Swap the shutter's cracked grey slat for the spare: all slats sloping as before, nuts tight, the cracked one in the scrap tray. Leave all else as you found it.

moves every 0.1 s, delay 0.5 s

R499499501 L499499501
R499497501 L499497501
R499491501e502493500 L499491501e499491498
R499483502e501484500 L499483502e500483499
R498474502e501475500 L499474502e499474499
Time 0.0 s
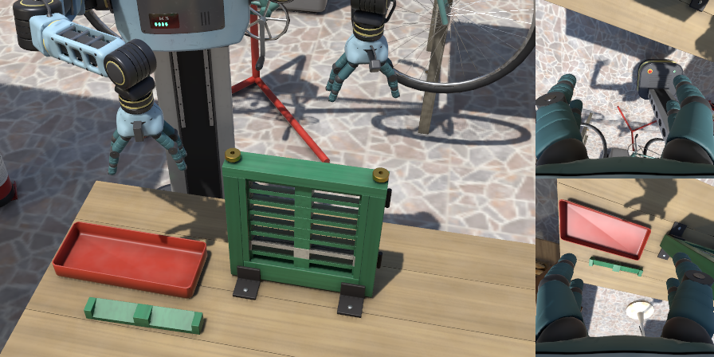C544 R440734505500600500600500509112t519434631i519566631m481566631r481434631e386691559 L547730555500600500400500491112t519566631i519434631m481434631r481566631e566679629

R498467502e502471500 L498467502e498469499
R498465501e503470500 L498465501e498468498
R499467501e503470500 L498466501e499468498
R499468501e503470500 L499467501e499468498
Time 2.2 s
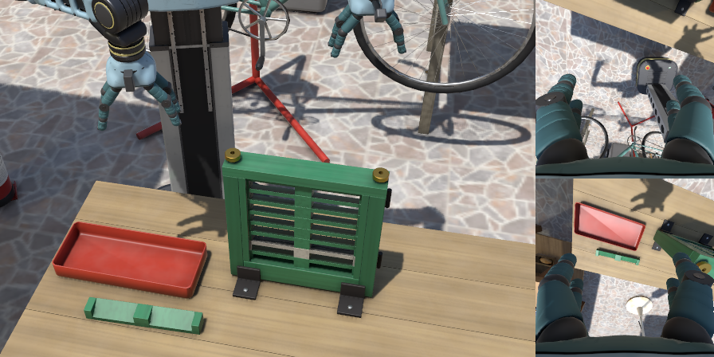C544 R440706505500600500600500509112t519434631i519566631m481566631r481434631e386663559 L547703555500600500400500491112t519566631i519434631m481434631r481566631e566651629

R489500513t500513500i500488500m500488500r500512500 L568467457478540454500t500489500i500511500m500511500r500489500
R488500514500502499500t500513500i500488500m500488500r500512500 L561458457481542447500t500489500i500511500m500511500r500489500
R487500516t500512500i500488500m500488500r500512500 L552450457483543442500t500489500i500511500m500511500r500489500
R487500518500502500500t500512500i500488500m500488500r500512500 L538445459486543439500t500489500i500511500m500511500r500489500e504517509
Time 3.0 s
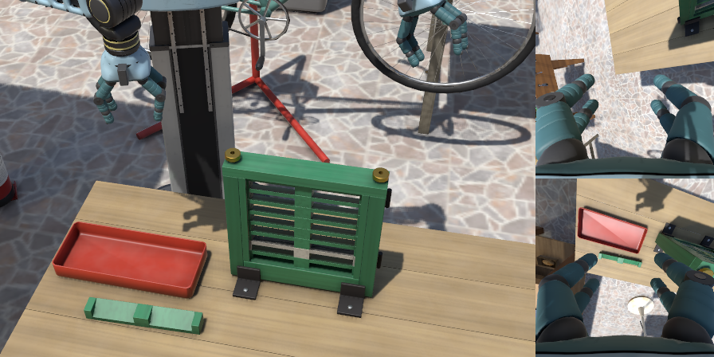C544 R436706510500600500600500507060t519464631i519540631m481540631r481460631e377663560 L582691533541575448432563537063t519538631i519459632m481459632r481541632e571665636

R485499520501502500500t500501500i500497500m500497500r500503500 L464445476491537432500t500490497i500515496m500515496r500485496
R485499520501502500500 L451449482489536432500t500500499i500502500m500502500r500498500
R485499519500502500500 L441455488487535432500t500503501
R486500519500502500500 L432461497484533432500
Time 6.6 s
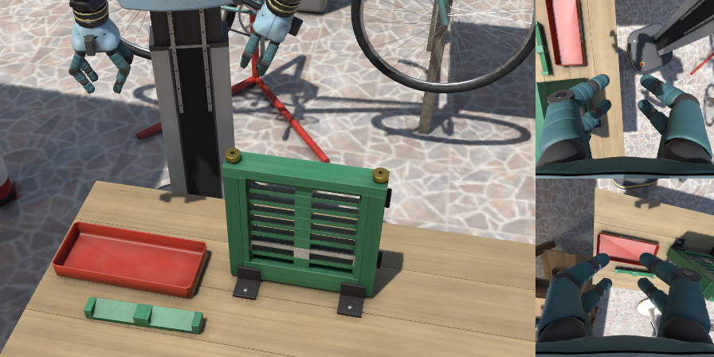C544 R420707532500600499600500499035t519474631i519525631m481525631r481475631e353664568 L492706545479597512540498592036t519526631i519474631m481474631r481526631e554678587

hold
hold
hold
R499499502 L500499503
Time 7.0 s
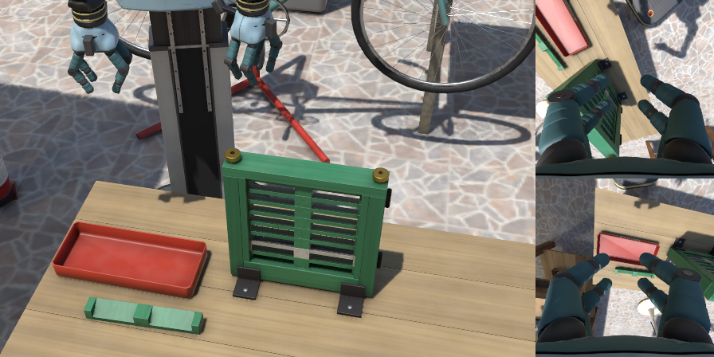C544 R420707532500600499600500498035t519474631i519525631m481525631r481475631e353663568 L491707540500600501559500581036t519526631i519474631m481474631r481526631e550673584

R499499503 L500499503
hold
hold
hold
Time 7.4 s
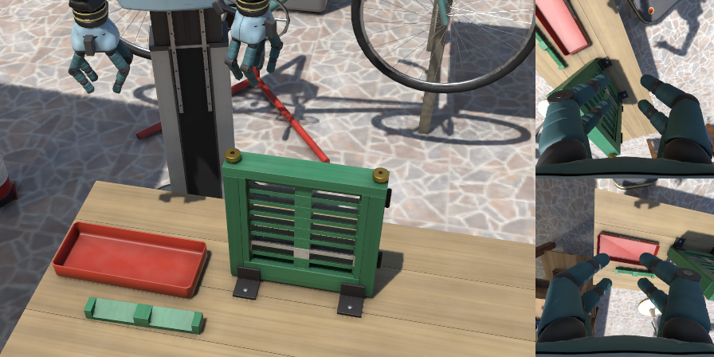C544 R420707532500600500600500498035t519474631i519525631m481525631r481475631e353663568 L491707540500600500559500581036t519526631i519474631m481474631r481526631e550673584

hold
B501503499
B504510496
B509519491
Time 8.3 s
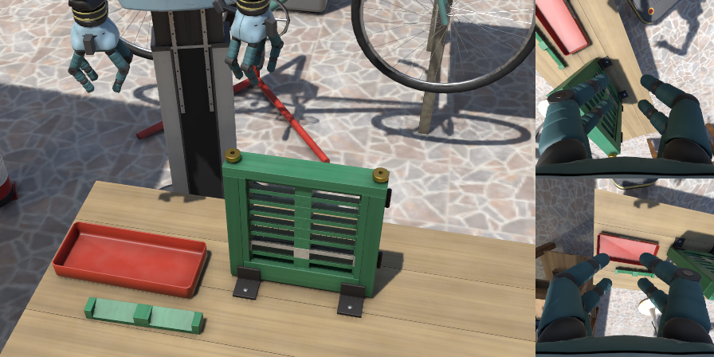C544 R421706532501600499600499497035t519474631i519525631m481525631r481475631e356663568 L493706539500600500560500580036t519526631i519474631m481474631r481526631e553673582

B528559474
B529562472
B530563472
B530563472
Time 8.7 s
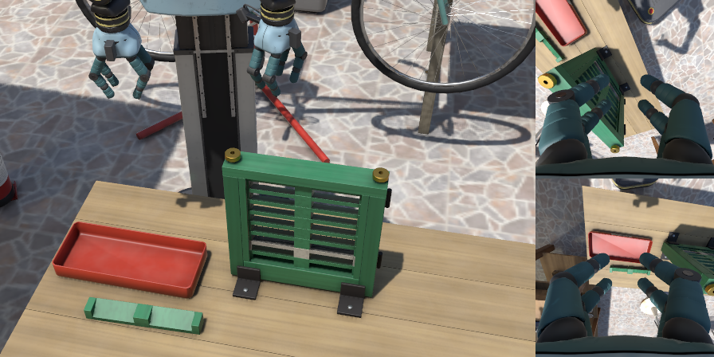C544 R434707526500600500600500491035t519474631i519525631m481525631r481475631e370663566 L506706529500600500564500577036t519526631i519474631m481474631r481526631e568673569

B529562472
L499499502 B528560473
B526556475
B524551477
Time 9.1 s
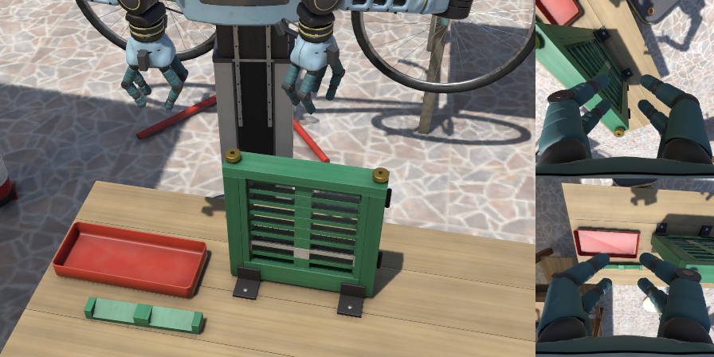C544 R451706517500600499599500483035t519474631i519525631m481525631r481475631e390663562 L523706514500600500570500571036t519526631i519474631m481474631r481526631e588673549

B521545480
B517538483
B513530487
B510521491
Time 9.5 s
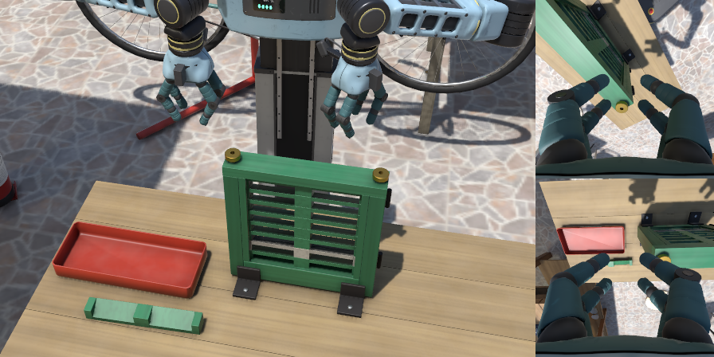C544 R468706506500600500597500475035t519474631i519525631m481525631r481475631e410663556 L539706498499600500576500565036t519526631i519474631m481474631r481526631e606673527

B506512495
hold
hold
hold
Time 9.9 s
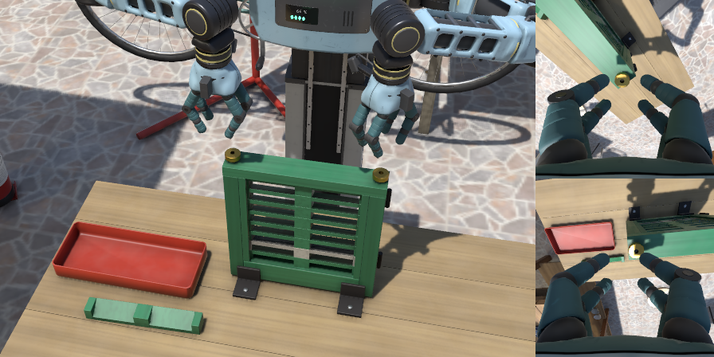C544 R478707499500600500596500470035t519474631i519525631m481525631r481475631e423663552 L549707486499600500579500561036t519526631i519474631m481474631r481526631e617673513

hold
hold
R504513495i500499500m500499500r500501500 L504514495500501500500t500499500i500501500m500501500r500499500
R505526492500499500500t500501500 L504527491t500495499i500506499m500506499r500494499
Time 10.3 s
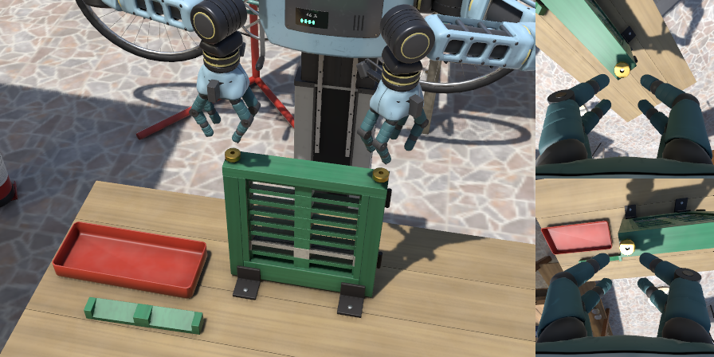C544 R479706498500600499595500470035t519474631i519525631m481525631r481475631e425663551 L550706485500600500580500560036t519526631i519474631m481474631r481526631e619673510

R504539491 L504539490t500499500i500502500m500502500r500498500
R503544492500498500500 L503544492500501500500
R502539496 L502539496t500501500
R502529499500499500500 L502529499i500499500m500499500r500501500
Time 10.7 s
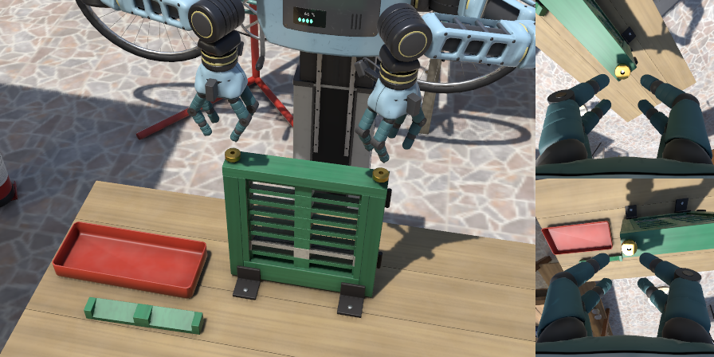C544 R479707497500600499595500470035t519474631i519525631m481525631r481475631e425663551 L550707484500600500580500560036t519526631i519474631m481474631r481526631e619673510

R501517501 L501517501
hold
hold
hold
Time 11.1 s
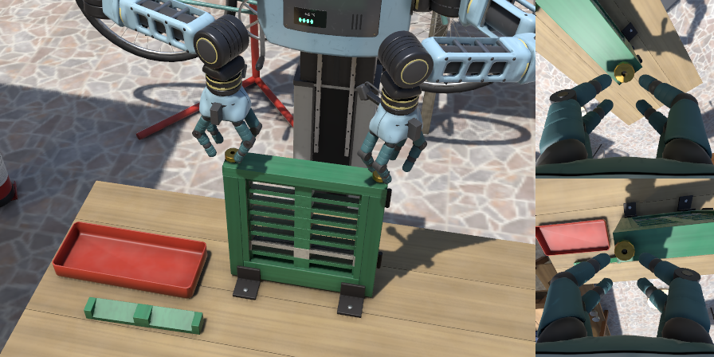C544 R480720494500600500596500471033t519475631i519525631m481525631r481475631e426668548 L551720481500600501580500559032t519525631i519476631m481476631r481524631e620679510

hold
hold
Rt500510500i500495500m500495500r500505500 Lt500490500i500505500m500505500r500495500
R500500502 L500500501
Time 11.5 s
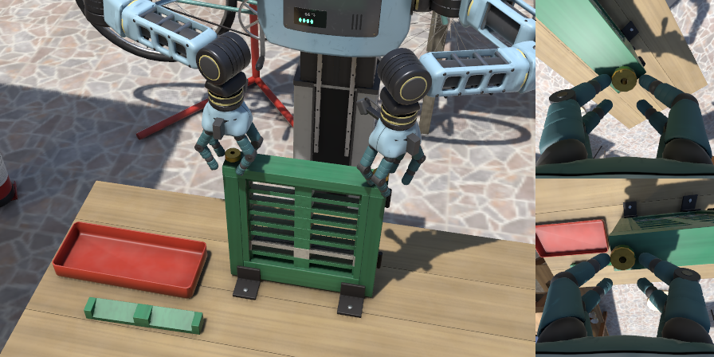C544 R480724494500600500596500471033t519475631i519525631m481525631r481475631e426670548 L551724481500600500581500559032t519524631i519476631m481476631r481524631e621680511

R500500502500499500500t500499500i500495500m500495500r500505500 L501500501499499500500t500495500i500505500m500505500r500495500
R501500501500498500500i500495500m500495500r500505500 L501500500499498500500t500502499i500500499m500505500r500495500
R502500501500495500500i500499500m500495500r500505500 L501500500500495500500m500505500r500495500
R502500501500488500500t500510497i500491497m500491497r500509497 L501500502500488500500t500492497i500510497m500508497r500492497
R505499501500468500500t500522492i500473487m500475487r500525487 L503499505500468500500t500478491i500530487m500525487r500475487
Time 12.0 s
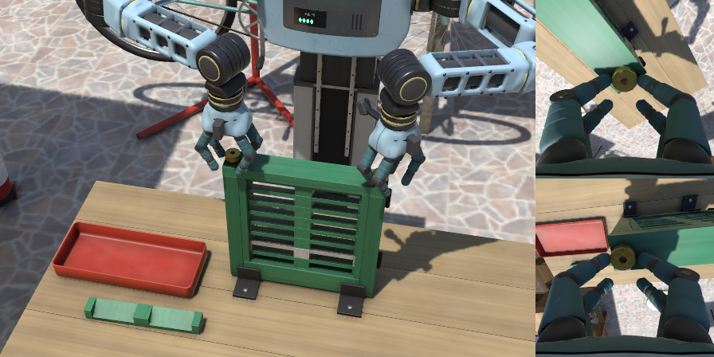C544 R480724494500600500596500471026t519479632i519521631m481521631r481479631e426670548 L551724481500600500581500559026t519520632i519478631m481479631r481520631e621680511

R508499502500446500500t500527489i500464480m500468481r500532481 L505499509500446500500t500468484i500543474m500538474r500462474
R512499504500430500500t500527488i500462477m500474483r500526483 L505499512500430500500t500465481i500546468m500534473r500466473
R512499507500421500500t500529486i500459473m500475482r500525482 L503499514500421500500i500544469m500530477r500470477e505497503
R511499509500418500500t500532483i500457469m500472478r500528478 L499498515500418500500e503496502
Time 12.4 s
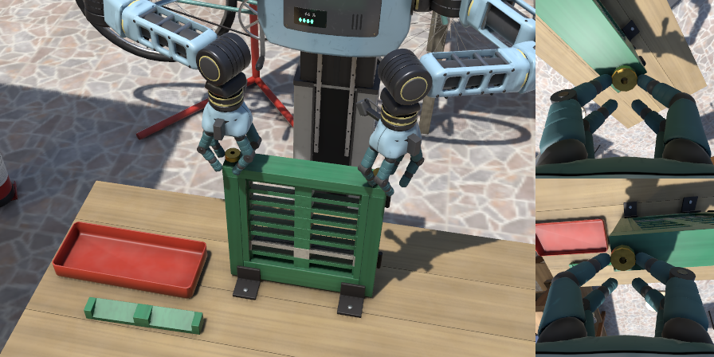C544 R481724494500600500597500476026t519477631i519520631m481515631r481485631e426670548 L552724481500600500577500563026t519521631i519479631m481485631r481515631e621680511

R509499511500417500500t500533482i500456467m500470476r500530476 L496498515500417500500t501467481e502497501
R506499513500417500500 L493499513500416500500e498498499
R503499514500417500500 L491499511500416500500e496497498
R500499514501416500500 L488499508500416500500
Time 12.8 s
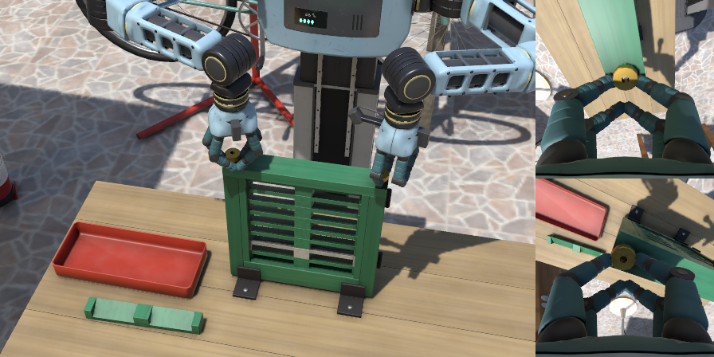C544 R484724494500600500592500539022t518480631i519518631m481505626r481495626e427671547 L554724483500600500525500597020t518519630i519482630m481495626r481505626e624681512

R497499514501416500500e495501505 L487499505500416500500
R494499512500416500500 L486499502500416500500
R492499511500417500500 L486499499499415500500
R490499509500417500500 L486499495499415500500
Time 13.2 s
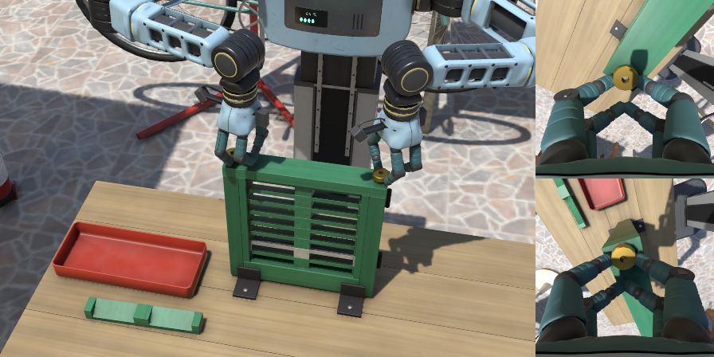C544 R487724498500600499528501596021t518480630i519518631m481505626r481495626e427673546 L553724488501600500441500581021t518519630i519482630m481495626r481505626e624679512

R488499506500417500500 L488499492499415500500
R487499503500417500500 L490499489499416500500
R487499500500416500500 L493499487499416500500e490494496
R488498497499416501500e494501507 L496499486499416500500
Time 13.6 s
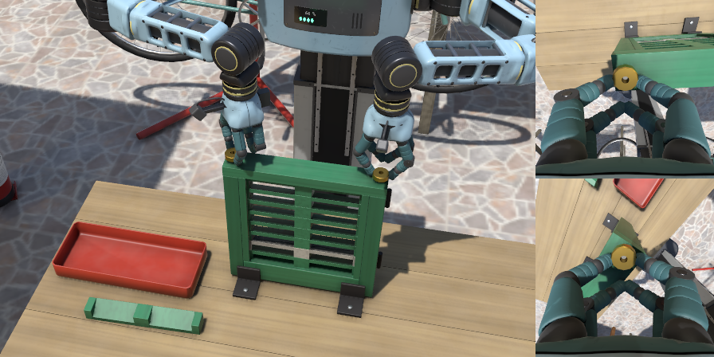C544 R485724503500600500434500575021t518480630i519518631m481505626r481495626e425674548 L548724491500600501400501494021t518519630i519482630m481495626r481505626e621679511

R489498495499416500500e495501506 L499499485500416500500
R491498492499417500500e497500504 L503499485500416500500
R493498490499417500500 L506499485500416500500
R495498488499417500500 L509499487499416500500
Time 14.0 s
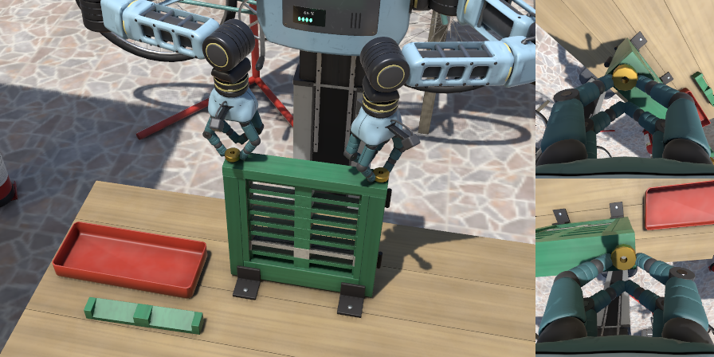C544 R481724504501600501400501507021t518480630i519518631m481505626r481495626e422676551 L544724489500600501434501425021t518518630i519482630m481495626r481505626e617679509

R498498487499417500500 L512499489499416500500
R501498487499416501500 L514498492500416500500
R504498488499420500500 L515499495500420500500
R505498492499441500500 L512499498500441500500
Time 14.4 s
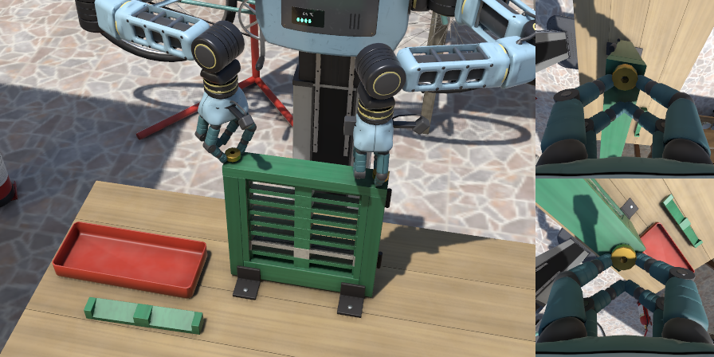C544 R477724503501600500432501427021t518480630i519518631m481505626r481495626e421676552 L543724484500600501517501401021t518518630i519482630m481495626r481505626e616677508

hold
R504498500500485500500 L505499503500485500500
hold
hold
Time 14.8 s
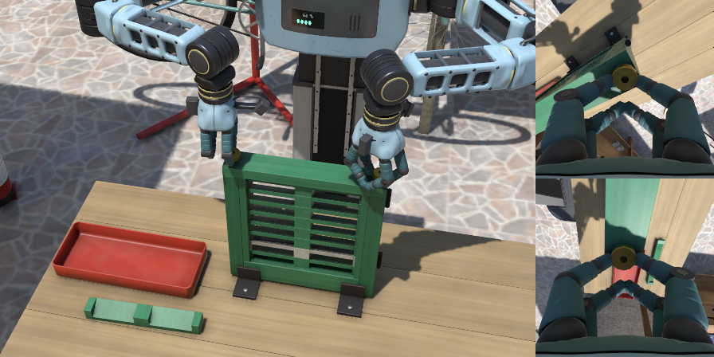C544 R476724498500600500523500403021t518480630i519518631m481505626r481495626e422677551 L546724480499600500592500460020t518518630i519482630m481495626r481505626e617677509

hold
hold
R502499502 L502499502
Lt501467482i499544468
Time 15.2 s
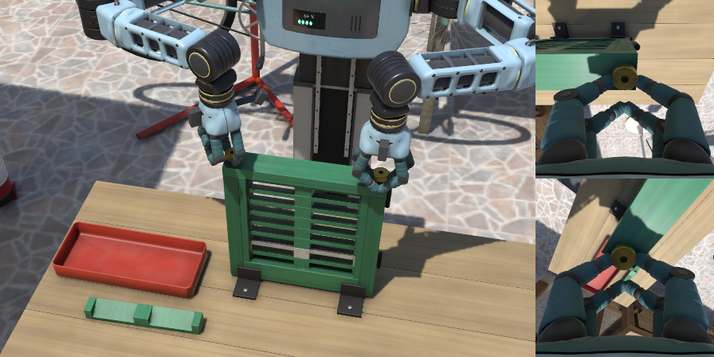C544 R477724497500600500542500409021t518480630i519518631m481505626r481495626e422678550 L547724479499600500598500479020t518518630i519482630m481495626r481505626e618677509

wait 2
Rt501528487i499460474m500474481r500526481 L502499504t500472486i499540475m500526481r500474481
R502498503500503501500t500512496i500481492m500488493r500512493 L501499505500503499500t500487495i499519492m500512493r500488493
R502498505500512501500t500499500i500501500m500501500r500499500 L500499506500512499500t500501500i500499500m500499500r500501500
R501498507500525500500t500497500i500503500m500504500r500496500 L498499506500525499500t500503500i500498500m500496500r500504500
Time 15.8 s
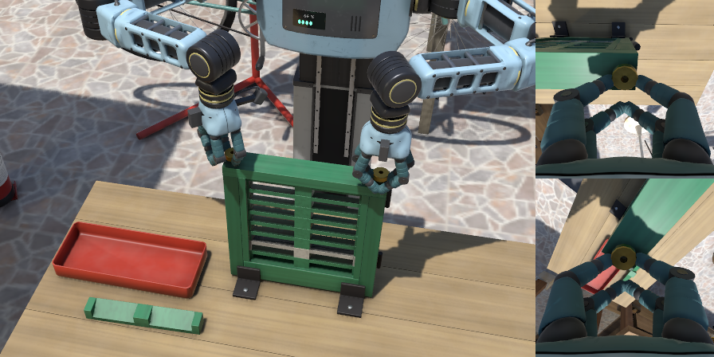C544 R477724497500600500543500410021t518480630i519518631m481505626r481495626e422678550 L547724479499600500598501480020t519518630i519482630m481495626r481505626e618677509

R501499509500544500500t500496500i500504500m500506500r500494500 L495499507500544500500t500504500i500496500m500494500r500506500
R501499512500561500500m500504500r500496500 L493499509500561500500t500503500
R502499512500573500500t500499500 L492499509500572500500
R503500512500578500500t500502500 L493500510500578500500t500499500m500494502r500506502
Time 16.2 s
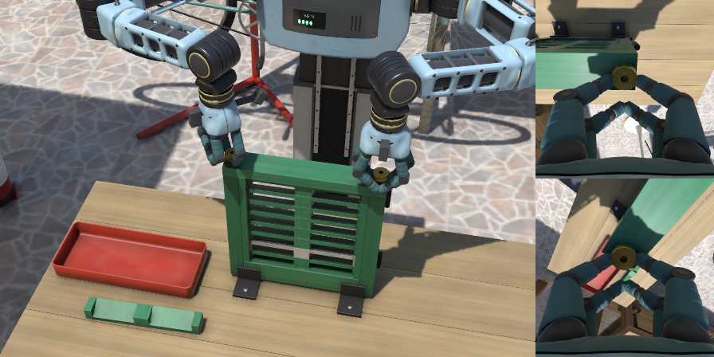C544 R477724497500600500540500408024t518479630i519519631m481506626r481494626e422678550 L547724479500600500597500477023t519519630i519480631m481494626r481506626e618677509

R505500511500580500500e499495502 L494500511500580500500t500500501m500491503r500509503
R508500511500581500500m500506502r500494502 L497500513500580500500t500501500m500490503r500510503
R510499509500581500500t500499500i500501500m500509503r500491503 L500499514500580500500m500493503r500507503e503501501
R512499507500581500500t500499500 L503499514500580500500t500501500m500495502r500505502e505499502
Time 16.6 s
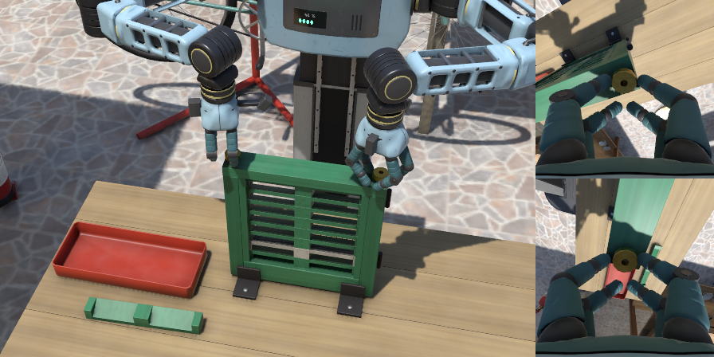C544 R477724500500600500486500401032t518475630i519523631m481511626r481489626e421678552 L545724482500600500570500429031t519523630i519476631m481489626r481511626e616678509

R513499504500581500500m500507502r500493502 L506499513500581500500r500503501
R513500502500581500500m500505502r500495502 L508500511500581500500m500498501r500503501
R513500498500582500500m500504501r500496501 L510500509500581500500
R512500496500581500500t500499501m500503501r500497501 L511500507500580500500
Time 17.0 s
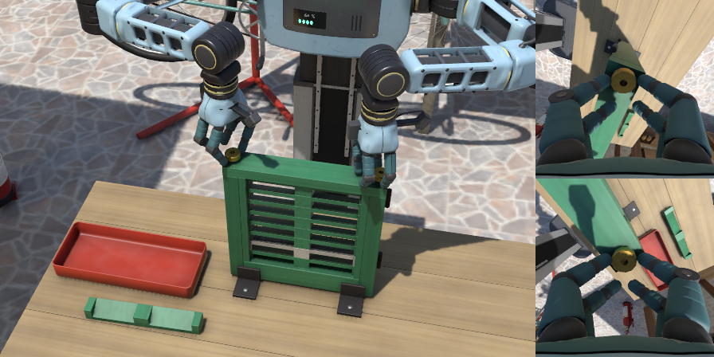C544 R479724503500600500416500446030t518477630i519523631m481515628r481485628e421677552 L544724485500600500493500400032t519523630i519476631m481479629r481520629e616679508

R510499493500581500500 L513500505500580500500m500499500
R508499492500581500500e509495491 L513499502500580500500
R506499490500581500500m500501500r500499500e509492492 L512499500500581500500t500501500
R504499489500581500500 L512499497500581500500
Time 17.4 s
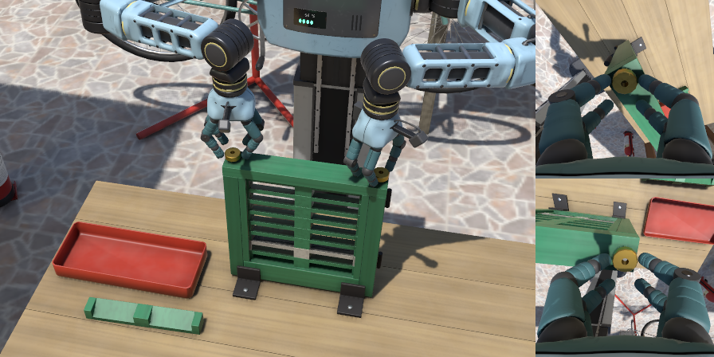C544 R483724503500600500409500540032t518476630i519524631m481522630r481478630e423676550 L546724489500600500413500450032t519524631i519476631m481476631r481524631e618679509

R501500489500581500500 L510500495500581500500
R498499489500581500500 L509500492500581500500e506501503
R495499490500582500500 L507499490500580500500e502500501
R493499491500581500500 L505499489500580500500e500499500
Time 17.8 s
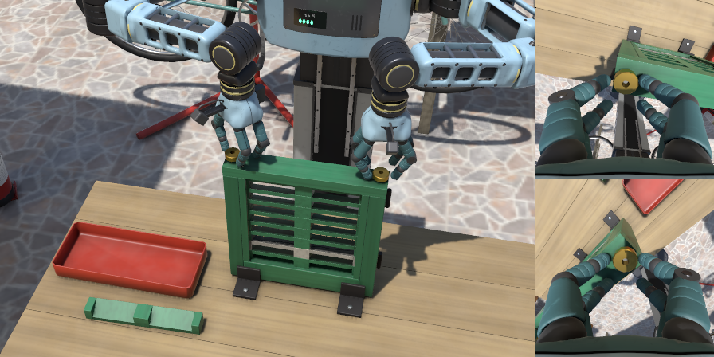C544 R486724501500600500462500592033t518475631i519524631m481524631r481476631e425674548 L550724489500600500403500523032t519524631i519476631m481476631r481524631e622680511

R491500493500581500500 L502499489500581500500e496500498
R489500495500581500500 L499499489500581500500e495501497
R488500497500581501500 L496500490499581500500e493502496
R488499499500577501500 L494500491499577500500e490501495
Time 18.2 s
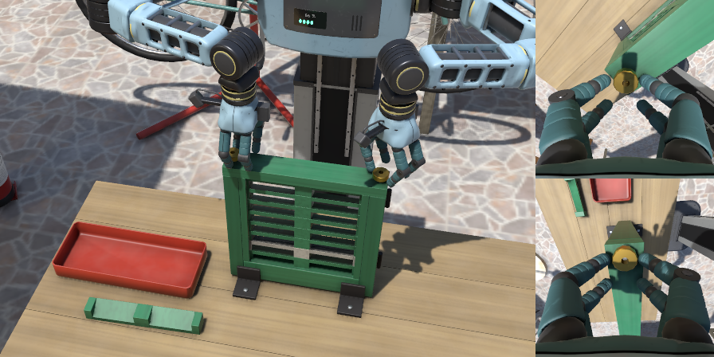C544 R485724496500600500556499583033t518475631i519524631m481524631r481476631e427673546 L553724486500600500465500594033t519525631i519476631m481476631r481524631e624681512

R491499501500557500500 L495500494499557500500
R494499502500534500500 L497499497500533500500
hold
hold
